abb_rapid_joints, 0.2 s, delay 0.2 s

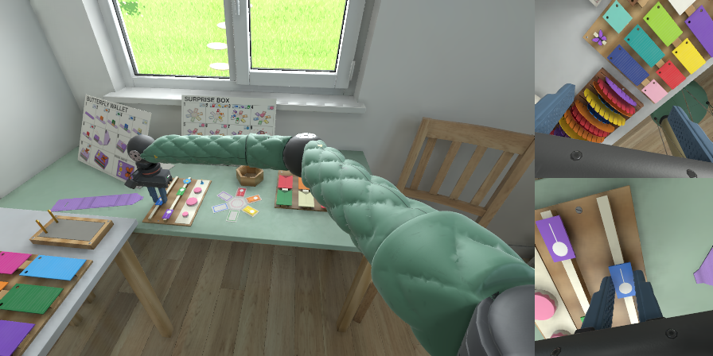R joints 77 17 -87 73 -102 85 87, 900 35 29, 0 0 -100, 51 86 1, 23. L joints -60 79 89 126 102 -116 27, 434 612 378, 0 0 -100, 0 -100 0, 110. Torso joints 562. Head -25 37. Camera 139 -31 625, 72 -34 -60, -43 -90 1
T_ROB_R: MoveAbsJ [77.3,16.9,-86.8,73.2,-101.8,85.2,87.3], vmax, fine, tool0;
T_ROB_R: g_MoveTo 23.3;
T_ROB_L: MoveAbsJ [-60.1,79.0,88.7,125.6,102.1,-115.7,27.4], vmax, fine, tool0;
T_ROB_L: g_MoveTo 110.0;
Set_torso [561.8];
Set_head [-25.3,36.8];

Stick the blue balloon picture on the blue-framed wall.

T_ROB_R: MoveAbsJ [77.7,17.0,-86.6,73.5,-101.4,85.8,87.1], vmax, fine, tool0;
T_ROB_R: g_MoveTo 17.1;
